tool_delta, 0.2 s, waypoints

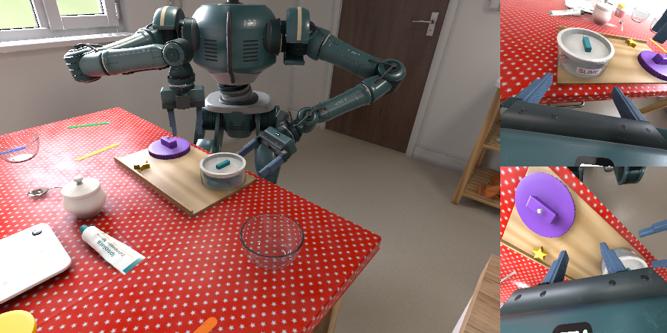R -176 340 798, 1 100 0, 99 -1 15, 60. L 6 417 749, -77 43 -47, -52 -1 85, 110. Base. Camera 1196, 0 50 87, 100 0 0

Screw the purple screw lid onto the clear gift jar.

R538469500500500465500 L500500500
